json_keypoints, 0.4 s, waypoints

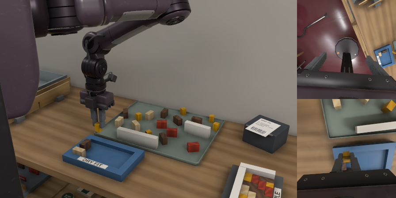R 294 -381 950, 0 -1 -100, -86 -51 0, 19. L 374 42 1256, 0 0 -100, 0 -100 0, 110. Base. Camera -606 -36 1470, 78 -48 -41, -52 -86 1
{"right": {"points": [293.5, -379.6, 1069.6, 310.5, -370.5, 949.5, 276.7, -390.7, 949.7]}, "left": {"points": [374.6, 41.9, 1376.4, 374.3, -22.8, 1256.3, 374.2, 107.2, 1256.6]}, "base": [0.0, 0.0, 0.000]}

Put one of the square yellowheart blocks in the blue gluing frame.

{"right": {"points": [294.4, -352.9, 1062.0, 309.4, -343.6, 942.0, 279.1, -362.0, 942.0]}, "left": {"points": [373.3, 41.3, 1376.7, 373.2, -23.5, 1256.6, 373.1, 106.5, 1256.9]}}
